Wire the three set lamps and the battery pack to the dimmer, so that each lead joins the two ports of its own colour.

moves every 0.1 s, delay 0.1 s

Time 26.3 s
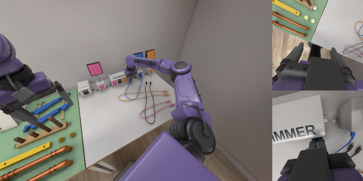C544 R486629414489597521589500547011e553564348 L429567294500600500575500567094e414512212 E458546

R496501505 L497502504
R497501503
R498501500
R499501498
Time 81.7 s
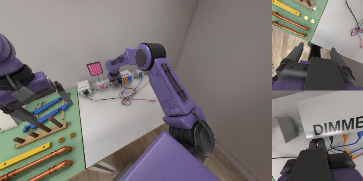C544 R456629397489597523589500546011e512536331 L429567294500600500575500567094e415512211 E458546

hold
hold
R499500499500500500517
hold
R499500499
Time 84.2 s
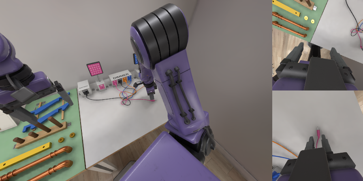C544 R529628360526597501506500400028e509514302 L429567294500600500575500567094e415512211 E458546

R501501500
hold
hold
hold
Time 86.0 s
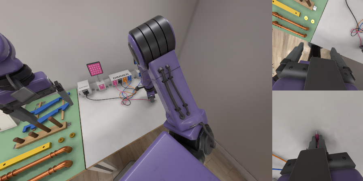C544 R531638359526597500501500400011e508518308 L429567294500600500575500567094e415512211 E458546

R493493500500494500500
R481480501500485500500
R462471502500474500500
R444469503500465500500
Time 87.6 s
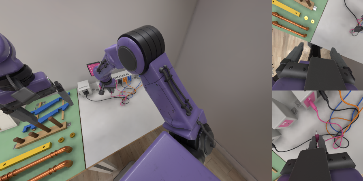C544 R448623371498597525599499512011e501524309 L429567294500600500575500567094e415512211 E458546

R449517523500467501500
R466518522501475501500
R481515517501484501500
R492509510
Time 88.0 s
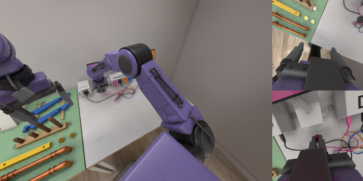C544 R435628378490597523591499542011e498533318 L429567294500600500575500567094e415512211 E458546

R498504504500497501500
hold
hold
hold
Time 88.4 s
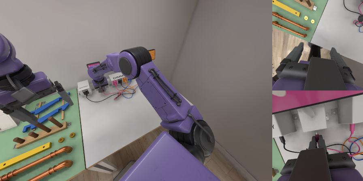C544 R434630380488597523589500546011e498537321 L429567294500600500575500567094e415512211 E458546

R500500500
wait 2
R499499501
R499499503
R498499504
R497500505
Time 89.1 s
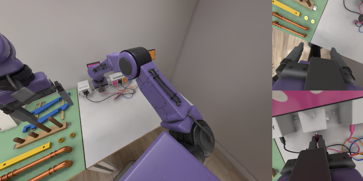C544 R433629380488597523589500546011e498537322 L429567294500600500575500567094e415512211 E458546

R497500506
R497500506
R496500506
R495500507
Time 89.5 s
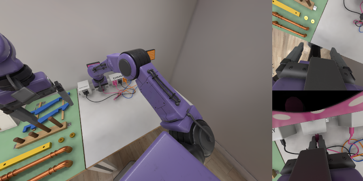C544 R433629382489597522589500546011e497539323 L429567294500600500575500567094e415512211 E458546

R495500508
R494500509
R494500509
R493500511
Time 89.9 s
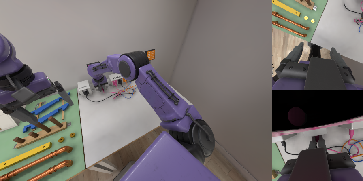C544 R432629384489597521589500546011e496541324 L429567294500600500575500567094e415512212 E458546

R493500512
R492500514
hold
R495500508
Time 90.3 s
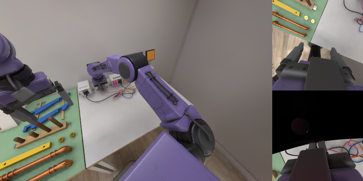C544 R431629385490597521589500546011e496543325 L429567294500600500575500567094e414512212 E458546

R496500506
R497500503
R498500501
R499500499
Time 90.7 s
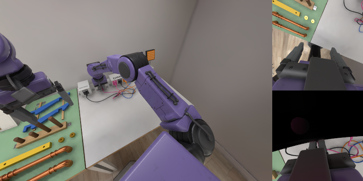C544 R431629384489597521589500546011e496542324 L429567294500600500575500567094e415512211 E458546

R500500498
hold
hold
hold
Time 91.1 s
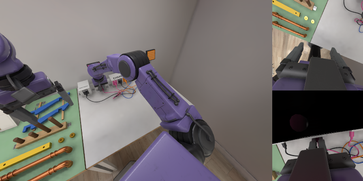C544 R432629384488597523589500546011e497540323 L429567294500600500575500567094e415512211 E458546

R499500498500500500517
hold
hold
R500499500
R502495499
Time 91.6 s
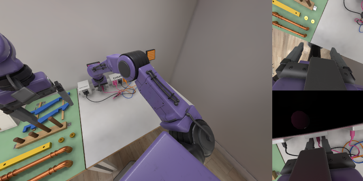C544 R432629383488597523589500546028e497540323 L429567294500600500575500567094e415512211 E458546

R508482495
R517468489
R530458485e531457488
R543455483
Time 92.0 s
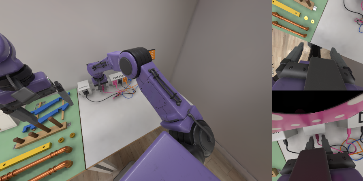C544 R435623381488597523589500546028e502532320 L429567294500600500575500567094e415512211 E458546

R553458485
R560463487
R564469490
R566473491
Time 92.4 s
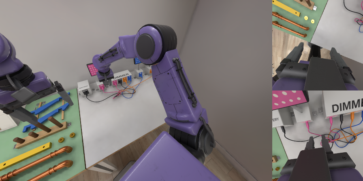C544 R453609376487596523589500546028e519516314 L429567294500600500575500567094e415512211 E458546

R568477492
R567479493
R564483495
R557488494499500499500e520484468
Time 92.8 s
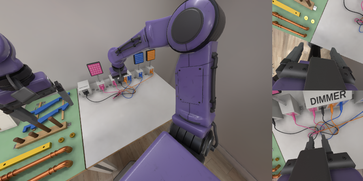C544 R473601374487596523589500546028e533510309 L429567294500600500575500567094e415512211 E458546

R545492496e481485454
R531493498e462488454
R515494500e469495471
R506497501e486499488
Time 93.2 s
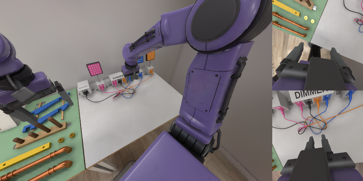C544 R489598372488597522589501546028e533505296 L429567294500600500575500567094e415512211 E458546

hold
hold
hold
hold
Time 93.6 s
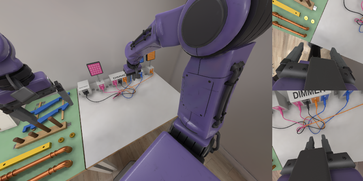C544 R491597372488597522589500546028e530504293 L429567294500600500575500567094e415512211 E458546

R499499499
hold
hold
hold
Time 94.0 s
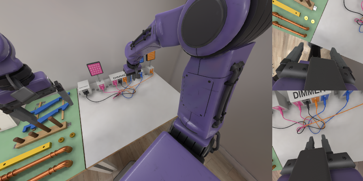C544 R491597372488597522589500546028e530504293 L429567294500600500575500567094e415512211 E458546

hold
hold
hold
hold
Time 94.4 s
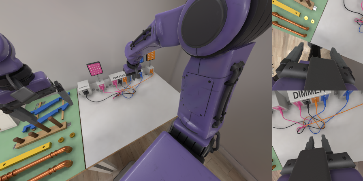C544 R491596372488597523589500546028e530504293 L429567294500600500575500567094e415512211 E458546

hold
hold
hold
hold
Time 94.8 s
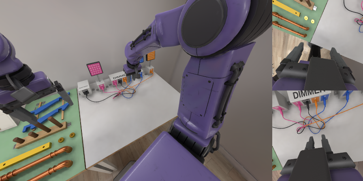C544 R491597372488597522589500546028e530504293 L429567294500600500575500567094e415512211 E458546

hold
hold
hold
hold
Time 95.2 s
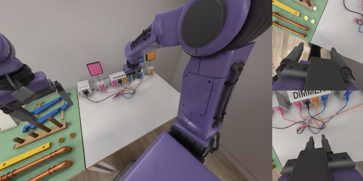C544 R491597372488597522589500546028e530504293 L429567294500600500575500567094e415512211 E458546

done
